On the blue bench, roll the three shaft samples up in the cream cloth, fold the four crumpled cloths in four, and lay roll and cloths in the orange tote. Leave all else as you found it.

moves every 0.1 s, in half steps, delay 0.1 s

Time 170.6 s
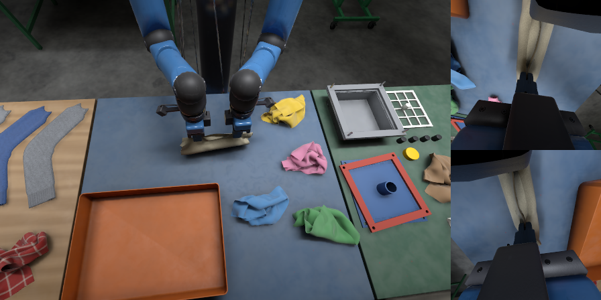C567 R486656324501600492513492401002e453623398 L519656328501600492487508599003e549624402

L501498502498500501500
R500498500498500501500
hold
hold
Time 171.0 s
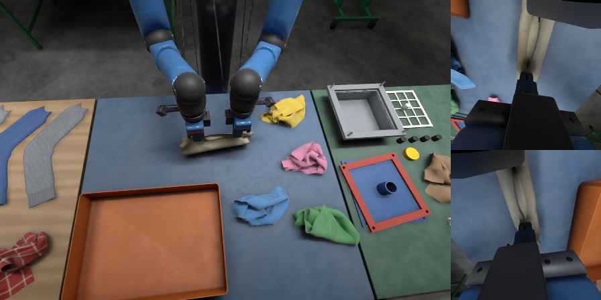C567 R486656324501600491513491401002e453623398 L520656329501600491487509599003e549624403

hold
R500504500502500499500 L499504498502500499500
R500510500504500500500 L500510500504500500500
R500518500506500500500 L500518500507500501500
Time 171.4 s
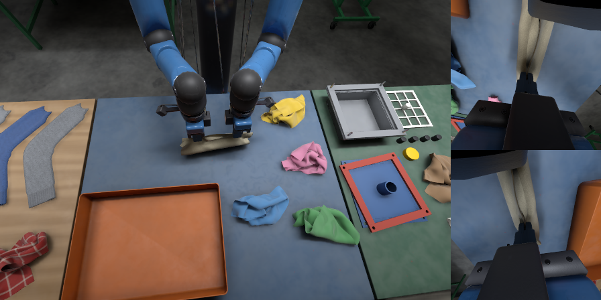C567 R486656324501600492513492401002e453623398 L520656328501600492487508599003e549624402

R501524502507500501500 L500524500507500501500
R499526503507500501500 L499526503507500501500
R499524503507500501500 L500524504507500501500
R498524505504500500500 L499524507
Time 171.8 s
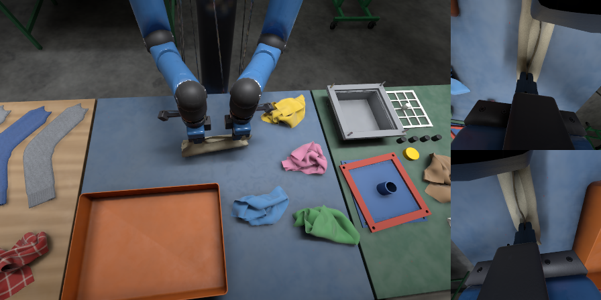C567 R486661324500600497513497401002e453623397 L519661329500600497487503599003e549624401

R499524509503500501500 L498524512503500501500
R499522513502500499500 L499522513
R500520515 L499520513
R499516513 L498516512
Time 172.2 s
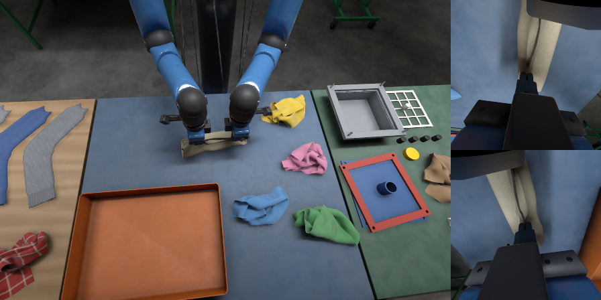C567 R486666326500600500513500401002e453623398 L519666330499600500487500599003e549624403

R499512509500500500510 L499512509500500500510
R500508504 L500506504
L499504503
R499502503
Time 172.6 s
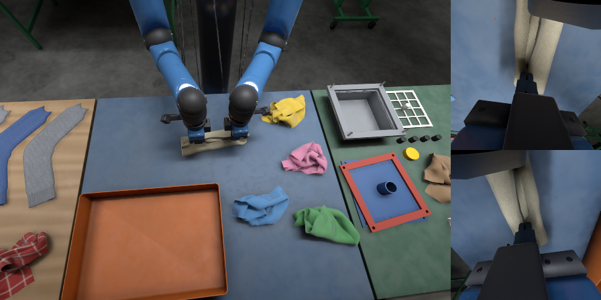C567 R485669328500600500513500401002e452623400 L519669332499600500487500599007e550624405

R499502503 L499502503
R499502503
R500502504 L500500504
R499500507 L500500506
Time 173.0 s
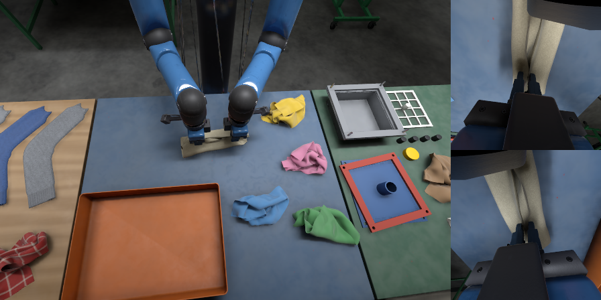C567 R485670329500600500513500401012e452623400 L519670333499600500487500599013e550624406

R498500512 L500500511
R499500518 L497500519
R496500523 L497500525
R496500527 L496500527502502499497
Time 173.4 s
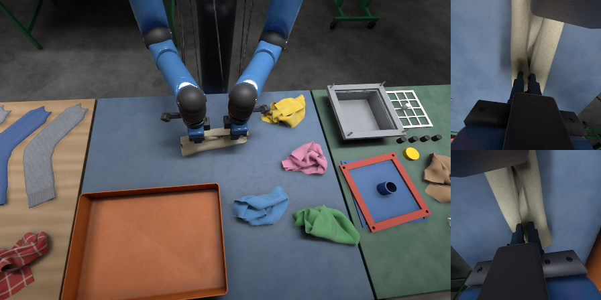C567 R485670331500600500513500401012e451624402 L519670335499600500487500599013e551624407

R497500529 L496502527502500499509
R497504525 L498506527500500500500
R496510523 L497510525
R497514520 L498518522
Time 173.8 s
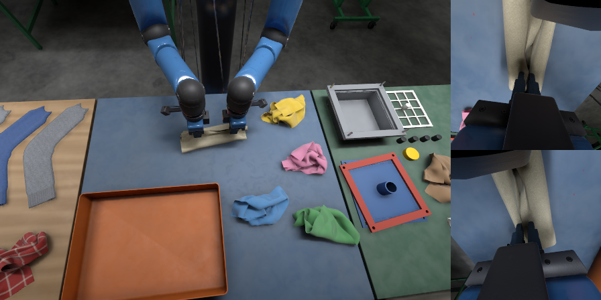C567 R484670337500600500513500401012e449624408 L518670341500600500487500599009e553625412

R497518520501500502497 L499522520
R496522523503500501508 L498522522
R496522527 L498522527
R494522533 L499522529
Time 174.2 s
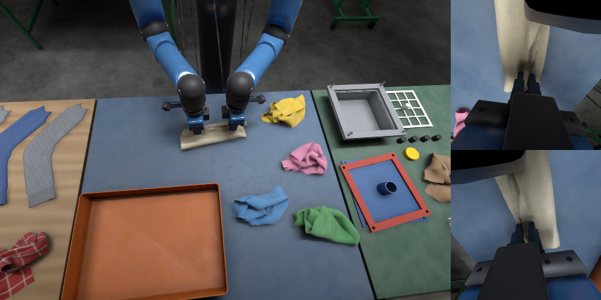C567 R484671341500600498513498401013e447624411 L517671345499600499487501599012e555624415

R492524533506500500490 L499522530
R494524528506500500497 L499524529
R494524524 L500524522
hold
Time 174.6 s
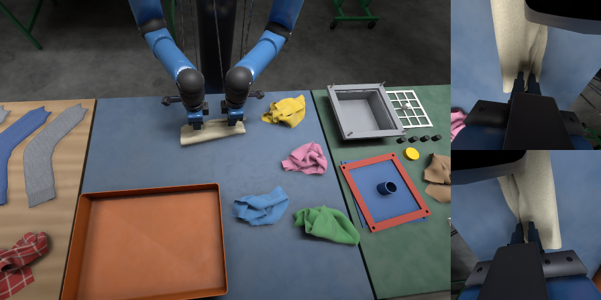C567 R483671346500600497513497401013e444624416 L516671350499600499487501599012e557624419

R496524510507500501496
R497524508507500501509
hold
hold
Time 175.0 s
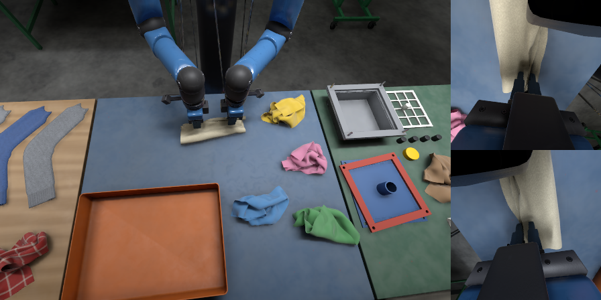C567 R483671347500600497513497401013e444625416 L516671351499600499487501599012e557624419

hold
hold
hold
R496518506 L502518506
R496514506 L502514506
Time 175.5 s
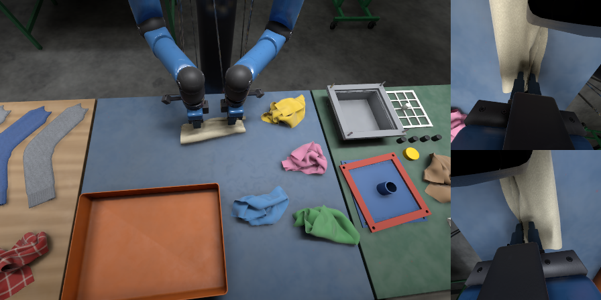C567 R483671347500600497513497401013e444625416 L516671351499600499487501599012e557624419

R497508503 L503508503
R497504503 L503502501
R498500501 L503498501
R498496501 L502494499
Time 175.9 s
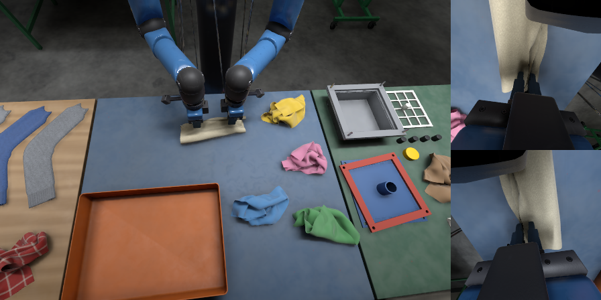C567 R483671347500600499513499401013e444625416 L516671351499600500487500599012e557625420

R498496501500500500490
R500498500
L500500500
hold
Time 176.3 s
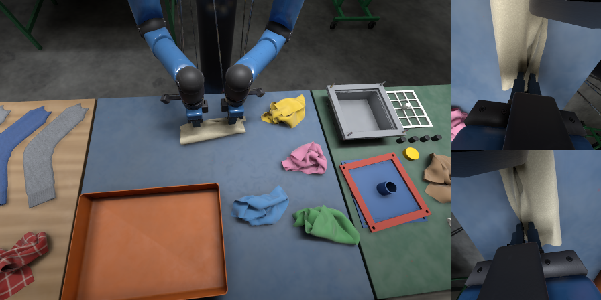C567 R483670347500600500513500401012e444625416 L517670351499600500487500599012e557624419

hold
R499504503502500499510
hold
R500504500
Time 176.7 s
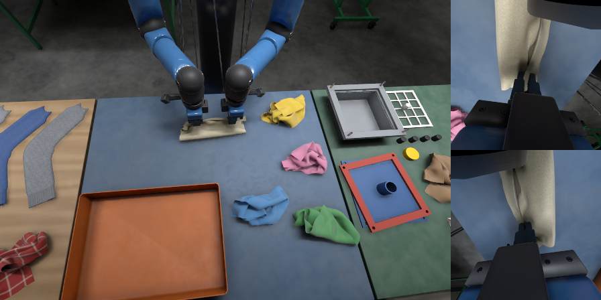C567 R483670347500600500513500401002e444625416 L517670351500600500487500599012e557624419

hold
R500500500 L500500500
hold
R500498500
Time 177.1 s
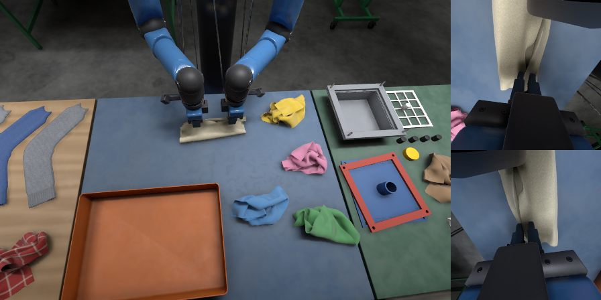C567 R483670347500600500513500401012e444625416 L517670351500600500487500599012e557624419

hold
hold
R499502503 L499500503
R499502507 L499502507500500500503
R498502512 L499502513
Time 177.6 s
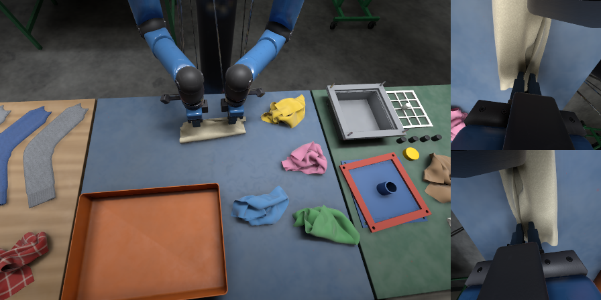C567 R483670348500600500513500401012e444625417 L516670352499600500487500599012e557624420

R498502516 L499502518499500498500
R497502520 L497500520
R497502520 L497500519
R497502519 L497502519
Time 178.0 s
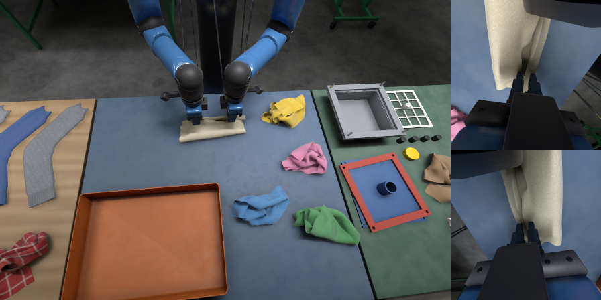C567 R482670351500600500513500401012e443624419 L516671355500600500487500599015e559624422

R499500518 L497502519
R500500515 L497500514
R499502509 L499500509
R500500504
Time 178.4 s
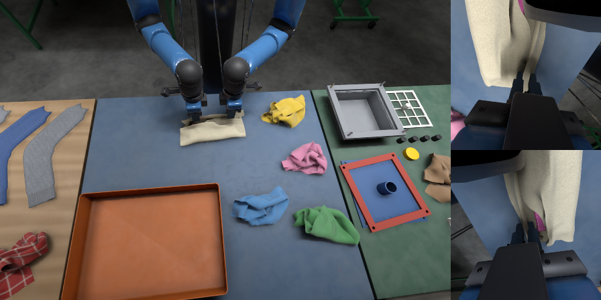C567 R482671354500600500513500401012e441624422 L515671359500600500487500599015e561624424

L501500502
R500500500
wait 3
R499500503 L499500503
R499502507 L499502507
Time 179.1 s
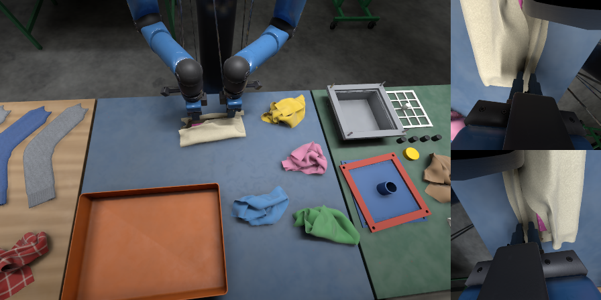C567 R482671355500600500513500401012e440624422 L516671359500600500487500599015e561624424

R499506509 L499506509
R498510512 L498510512
R497514510 L497514510
R499516509 L499516507
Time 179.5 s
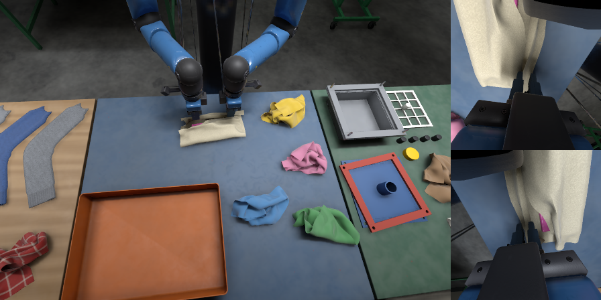C567 R481672357500600500513500401012e439624424 L515672361500600500487500599015e562623425

R500512511 L500512511
R497506514 L500506515
R496502517 L499502518
R497502519 L497500519
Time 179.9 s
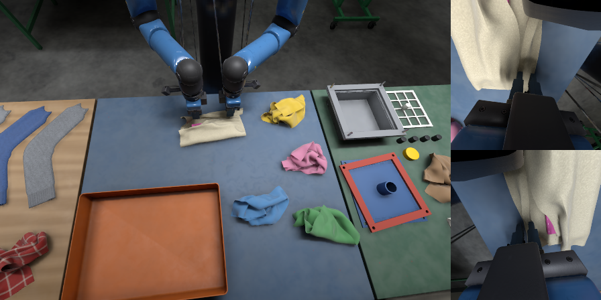C567 R481674359500600500513500401012e438624426 L515675364500600500487500599015e564623427

R499502518 L497500519
R499500518 L499500518
R499500513 L499500513
R499500509 L499500509
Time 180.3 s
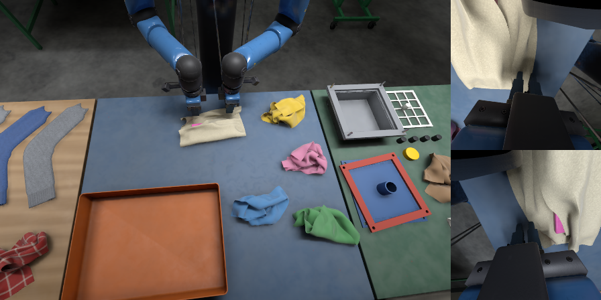C567 R481675363500600500513500401012e435623429 L514675368500600500487500599015e566622428

R500500504
L498500501
hold
hold
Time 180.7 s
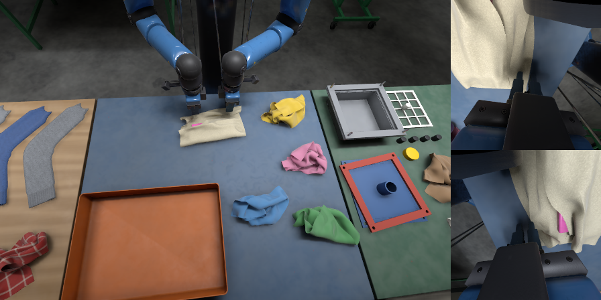C567 R481675364500600500513500401012e435623429 L514675369500600500487500599015e567622429

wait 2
R500494500 L500494500
R500488500498500501505 L500488500500500500508
R500482496496500501500 L502482495496500500500
R501480491494500500517 L502480488491500499521
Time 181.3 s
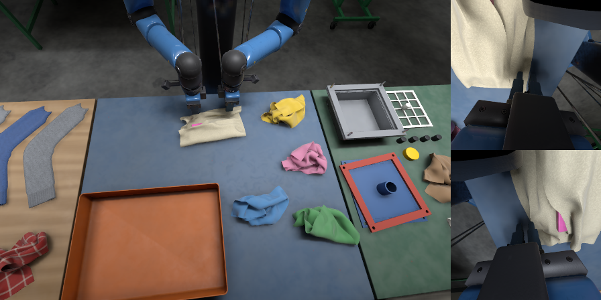C567 R481674364500600499513499401012e434623429 L514674369500600500487500599015e567622428

R503486480488500498500 L501486482488500498500
R503494471481500497525 L502492478484500498525
R504498466480500497500 L503496475484500498500
R506498465480500497510 L504498477484500498514
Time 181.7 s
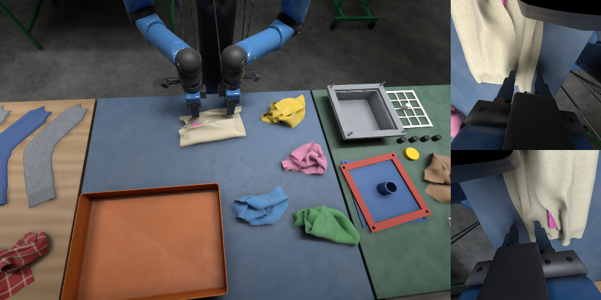C567 R481671360501600491513491401040e434623430 L515670365501600491487509599049e568622429

R506500465481500497500 L504500477484500498500
R503504471482500499500 L503502480484500498500
R502508484 L503508486489500500500
R500510496496500500500 L502512495496500500500
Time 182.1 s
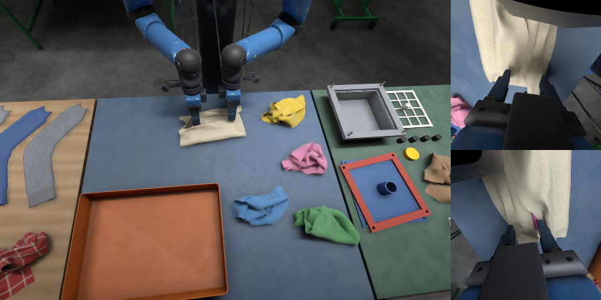C567 R482671353503597477513477404050e433622430 L515670360503598479488521597063e569622429

R500508500 L500512500
R500506500 L498508501
R500506500 L500506500
R500506500 L500504500
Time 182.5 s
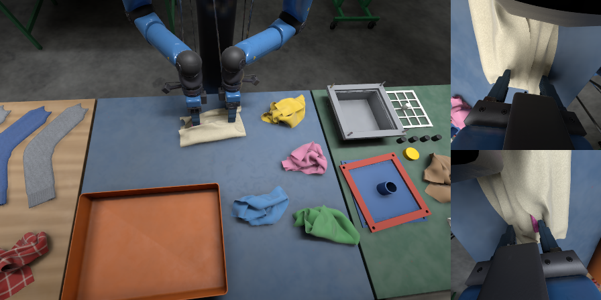C567 R482673352503597475513475404050e433622431 L515673359503597477488523597063e569622430

hold
hold
hold
hold
R500502500502500499487
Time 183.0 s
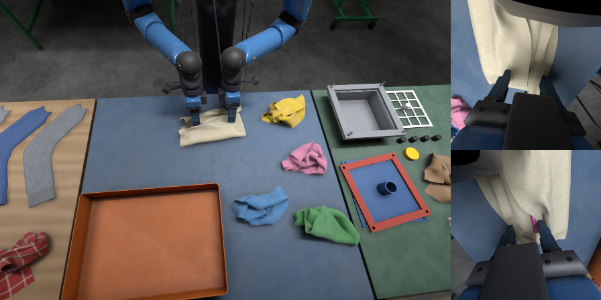C567 R482673352503597474512474404050e433622431 L515673359503597478488523597063e569622430

R500498500
R500492500500500500500
R500492494491500499500
R501494491482500499500
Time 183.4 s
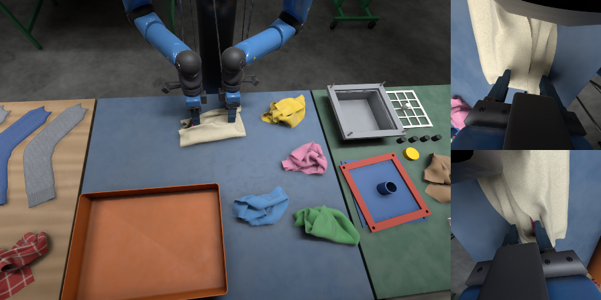C567 R482672352504596474512473404037e433622431 L515673359503597478488523597063e569622430

R501498493
R501500497496500500500
R499504498
R500506500
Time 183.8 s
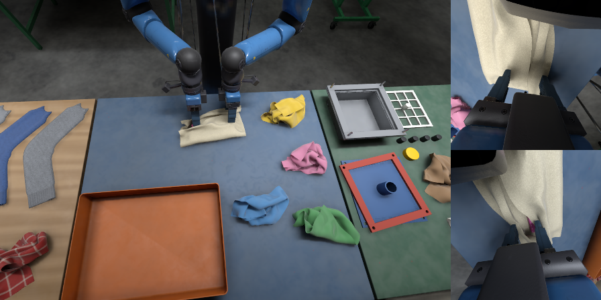C567 R482672351504594467512466407037e431621433 L515673359503597478488523597063e569622430

R500506500
R500506500500500500505 L500502500500500500504
L500502500498500501500
R498502501500500500510 L500502500497500499508
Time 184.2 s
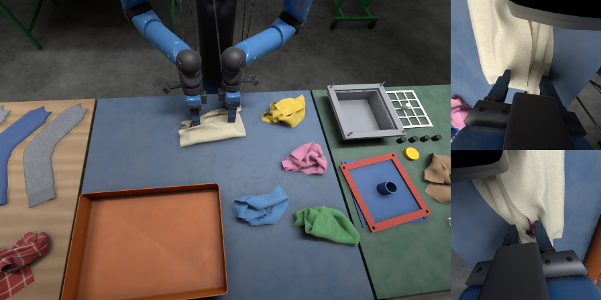C567 R482673351504594466512466407037e430621433 L515673359503597478488523597063e569622430

R499504503504500500500
R498506505507500501506 L501506502500500500503
R499504507508500503500 L501506504503500501500
R497506508508500503506 L500506506502500499504
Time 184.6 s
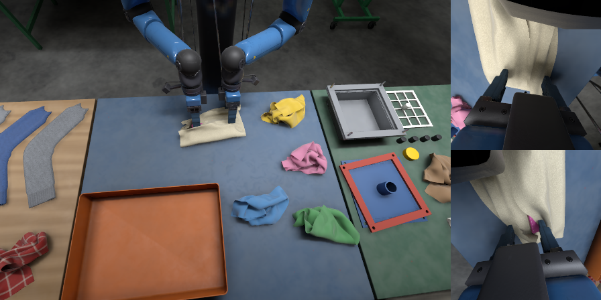C567 R482673351504595469512469406052e431621433 L515673360503597477488523597073e570622430

R499504507507500501500 L500504504502500499500
R499506507507500501506 L501506504502500499504
R499504507504500500500 L501504504
R497506508504500500507 L500504506502500499504
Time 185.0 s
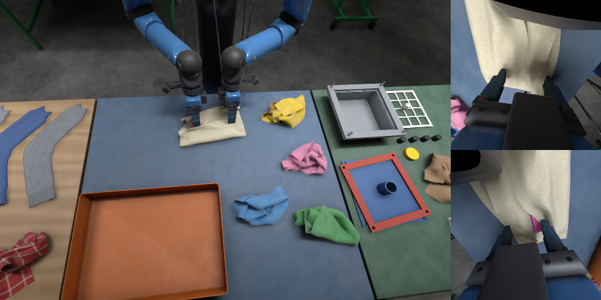C567 R482673353503597474512474404063e432622431 L515673360503598479488521597080e569622429

R497504510505500502500
R499506509505500502506 L501504504500500500504
R499504507 L500504504500500500500
R497506508503500501506 L500506504502500499503
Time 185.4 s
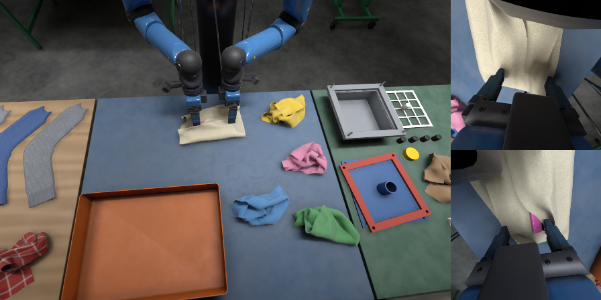C567 R482673354503597478512478403074e433622431 L515673361502598480487520597087e569622430

R499506507503498501500 L500504504
R499506507503498501506 L501504504502500499504
R497504508503500501500 L501504504
R497506508503500501500 L500504504500500500500
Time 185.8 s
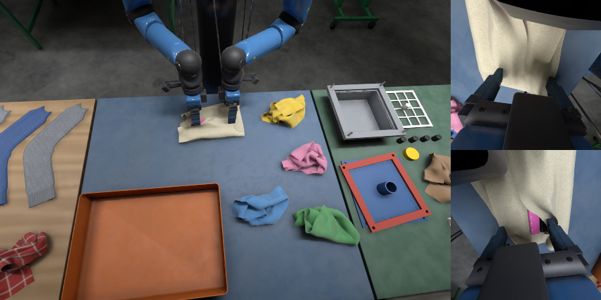C567 R482673355503598480513480403085e433622431 L515673362502598482487518598094e569622429

R499506507503500501500 L500504506500500500500
R499504507
hold
R499504503 L501504502
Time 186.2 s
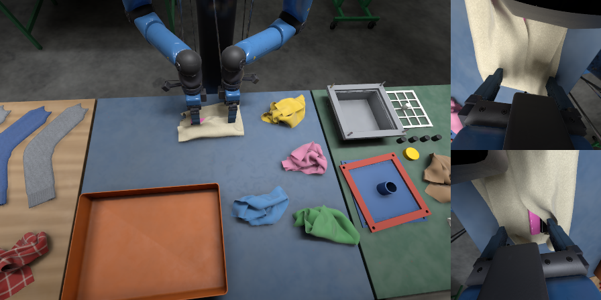C567 R482673357503598482513482403085e433622431 L515673363502598483487517598093e570622430

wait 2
R499496503
R497490503501500502490
R491484504505500502490
R481484507512500502490
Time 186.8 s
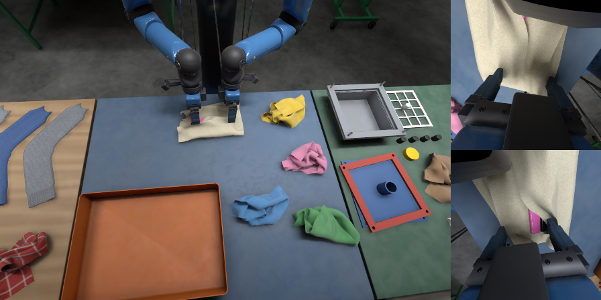C567 R481672357502598482513482402086e432622431 L515673363502598483487517598094e570622430

R474490510515500500471
R470496512518500501462
R469498514519500503500
R471498514517500504466
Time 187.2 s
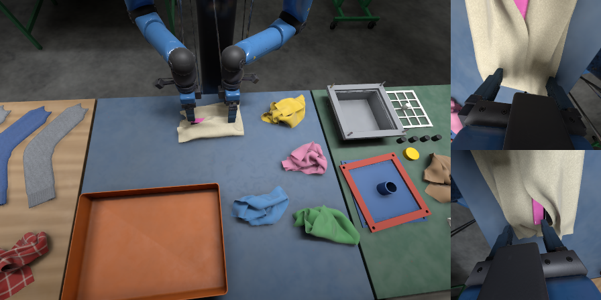C567 R476670359501600493513493401055e435622432 L515673363502598483487517598094e570622430

R470498512516500502500
R470500512516500502486
R477510512514500503500
R484520509512500502500
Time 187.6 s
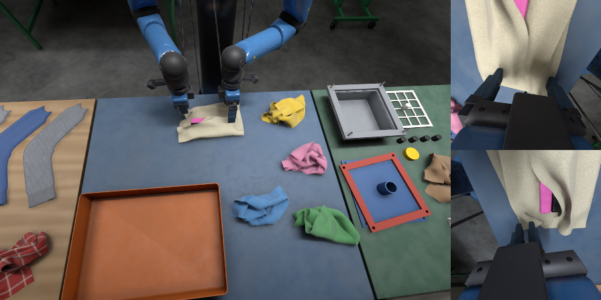C567 R469670362500600505513505401012e438623431 L515673363502598483487517598094e570622430

R491522504
R498518501
R500512500
R500506500
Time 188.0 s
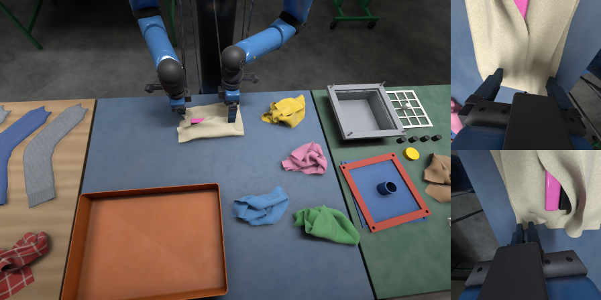C567 R467674363499599510513510401012e439623431 L515673363502598483487517598094e570622430

R500504500
R500506500
R499504503
R499502507
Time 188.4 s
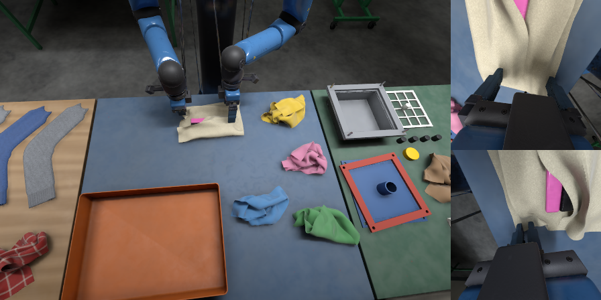C567 R467675363499599510513510401012e439623431 L515673363502598483487517598094e570622430

R497502514
R495502519
R496502521
R496502521
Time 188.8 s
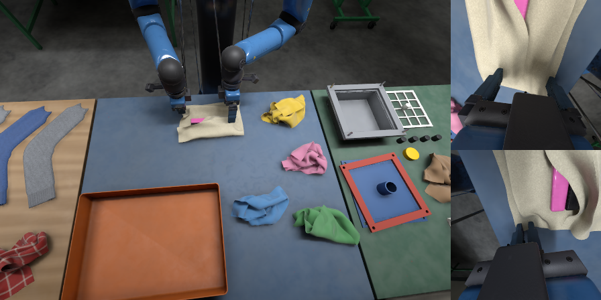C567 R467675366499600510513510401012e437622434 L515673363502599483487517598094e570622430

R494502524
R494502522
R496502521
R496502521
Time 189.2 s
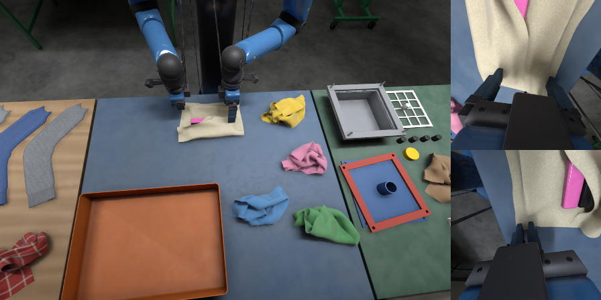C567 R466675370499600510513510401012e435621438 L515673363502598483487517598094e570622430

R496502517
R498502512
R500502506
hold
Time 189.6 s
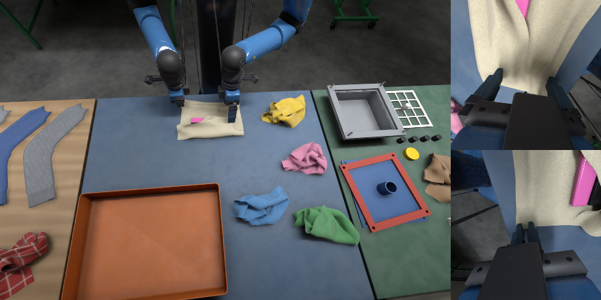C567 R465675374499600510513510401012e434620441 L515673363502598483487517598094e570622430

hold
R499490503 L503498501
R500478500500500500503 L502490499500500500492
R506468489 L499482492502500499500
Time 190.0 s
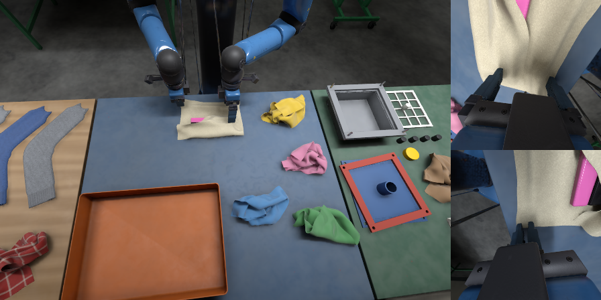C567 R465674374499599510513510401012e433620441 L515673363502599483487517598094e570622430

R514464477498500501508 L498478484504500500485
R524476462 L497484477507500501500
R531490453496500500509 L497492475507500501491
R533494448 L498496473507500501500
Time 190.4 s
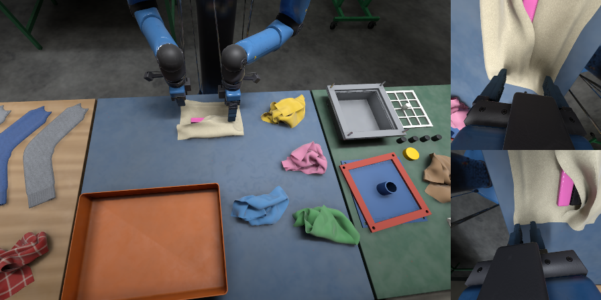C567 R468668369499600509513509401020e435621436 L515669360502599486487514598079e566623428

R533494448496500500506 L498496473509500501491
R534494450495500498500 L498496473508500499500
R534496450495500498505 L496496474506500500491
R533496448494500500500 L497496475507500501500
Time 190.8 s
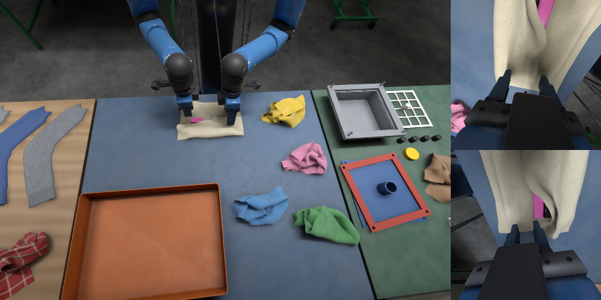C567 R475667358499600505513505401031e440624425 L514668354501600492487508599061e560624422

R533496448494500500505 L498496473507500501491
R534500450495500498500 L499500475509500501500
R530506456495500498500 L497504477507500501500
R517516474 L499510486504500500500
